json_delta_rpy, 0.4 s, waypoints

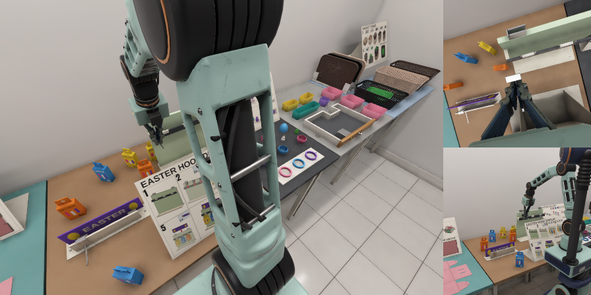R 528 9 256, 23 1 -97, 1 -100 0, 3. Base. Camera -11 90 694, 60 -40 -70, -55 -83 0

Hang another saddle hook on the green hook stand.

{"arm": {"position": {"x": 29.9, "y": -110.4, "z": 29.0}, "rotation": {"roll": -0.2, "pitch": -0.2, "yaw": -0.1}, "grip": 0.00}, "base": {"forward": 0.1, "left": 0.2, "turn_left": 0.0}}
